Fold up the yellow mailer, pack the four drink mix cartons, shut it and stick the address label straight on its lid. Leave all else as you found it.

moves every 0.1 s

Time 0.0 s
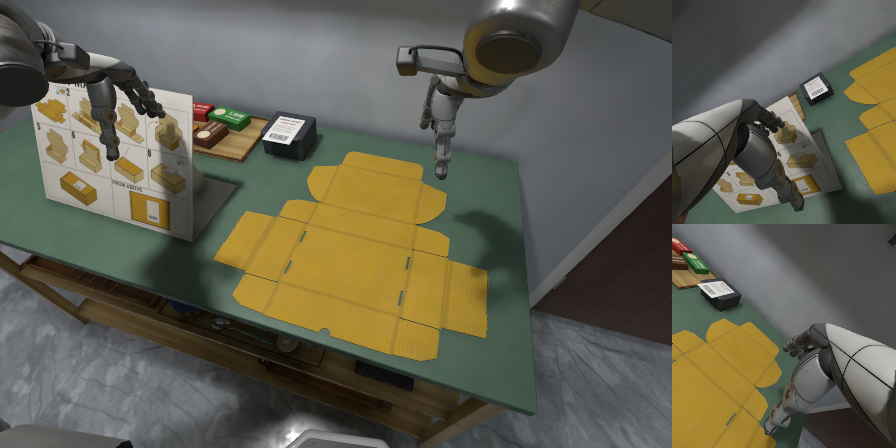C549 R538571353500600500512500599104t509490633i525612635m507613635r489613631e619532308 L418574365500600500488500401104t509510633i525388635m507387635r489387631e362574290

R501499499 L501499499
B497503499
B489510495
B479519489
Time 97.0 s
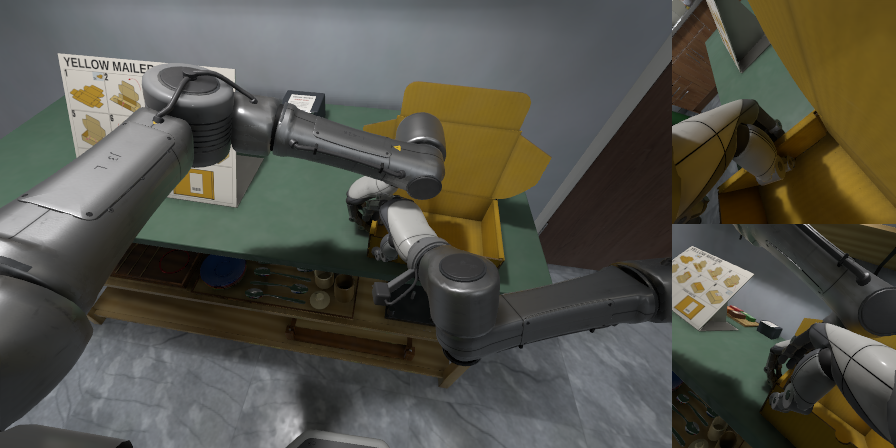C549 R518613342474585545490451587048t513518634i525582635m506583635r489584631e622582298 L521633368520597491593478472004t516465632i525444634m507444634r489446630e454554343

Lt491470487
Lt491470486m500506497
Lt491470487
R499501500 Lt490474489i496516492m500504498r500501500
R500506501500501500500 Lt490481493i497513494m500502499r499500500
R500510501500502500500 Lt492486495i500511495m500501500
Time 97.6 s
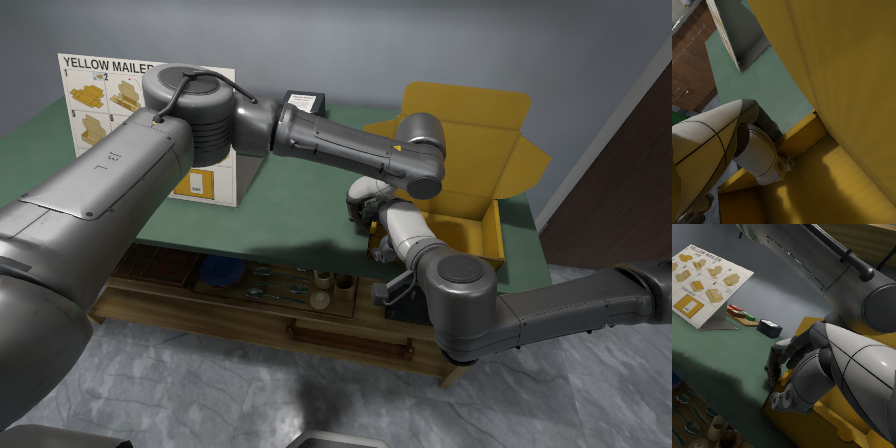C549 R518614343474585545491451587048t513518634i525582635m506583635r489584631e621583298 L521633368520597490593478472005t516465632i521444634m507444634r489445631e454554343

R500511501 L500502498t493489497i503510496
R500511500 Lt494491498i500507497m499500500r500500501
R500509500 Lt494492498i499504498r500499501
R499508499 Lt495493498i499503499m500499500
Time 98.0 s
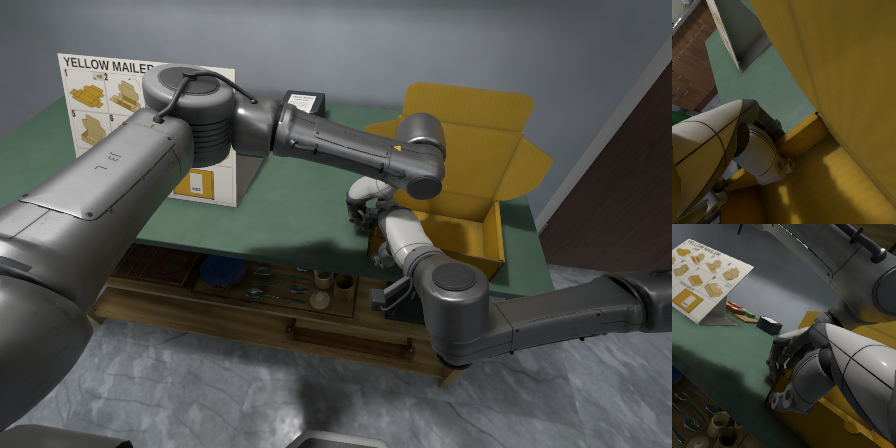C549 R518619343474585545492451587048t513518634i525582635m506583635r489584631e621586296 L522633368520597490593478472006t516466633i524444634m506443634r488445632e454554342

R499507499e499501500 Lt495494498r500501500
R500507500 Lt495495499i500503499r500502499
R500508502 Lt495495499
R500509503m500498501 Lt495495499i500503499
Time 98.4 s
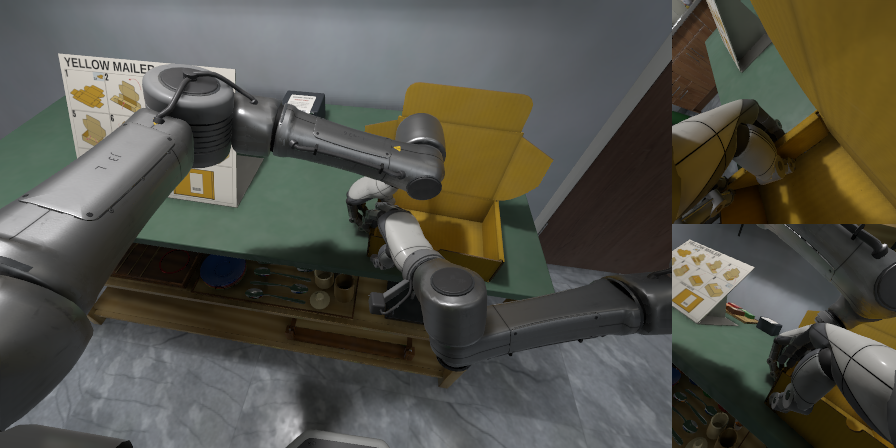C549 R518620344474584547492450586049t513518634i525582635m507584634r489584631e621587297 L522633368520597491593478472007t516467633i525444634m507443634r488445631e454554343

R500510503 Lt496493499i499504500m500502500
R500510503m499498502 Lt496493499
Lt496494498
R500509503m499498503 Lt496494498i500504498
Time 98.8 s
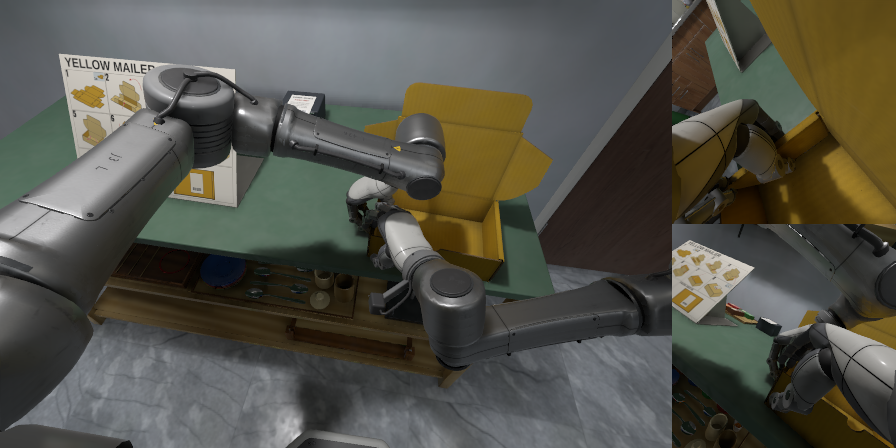C549 R518620344474584548492449586048t513518634i525582635m507584633r489584631e621587297 L522633368520597491593478472006t516466634i524444635m507444635r488445631e454554343

Lt496494498
Rm498498504 Lt496494498
Lt496494498r501500500
Rm498499504 Lt498496499i499502499r501500500
Lt500499500i499500500m500501500r499500500
